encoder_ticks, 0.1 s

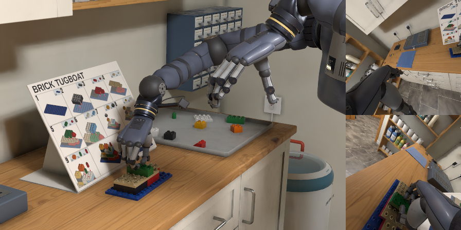R joints 68 38 -87 82 83 -42 -14, 594 -121 44, 0 0 -100, 58 81 0, 8, tips 18 30 105, 18 63 105, 7 43 71, -10 40 63, -21 39 57. L joints 98 73 -75 128 -104 85 -126, 455 282 330, 1 0 -100, -100 0 -1, 96, tips 15 12 123, 21 -106 124, 4 -106 125, -13 -107 122, -28 -104 102. Torso joints 806. Camera 799 1292 589, -20 -94 -27, -98 20 2
2826,2484,1064,2983,2991,1571,1890,8,18,30,105,18,63,105,7,43,71,-10,40,63,-21,39,57,3168,2883,1199,3504,868,3020,615,96,15,12,123,21,-106,124,4,-106,125,-13,-107,122,-28,-104,102,806

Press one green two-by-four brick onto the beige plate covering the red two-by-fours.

2811,2469,1056,2954,2995,1575,1874,0,18,37,104,19,56,105,7,44,69,-10,40,60,-21,40,55,3169,2883,1200,3504,868,3020,615,96,15,12,123,21,-106,124,4,-106,125,-13,-107,122,-28,-104,102,804
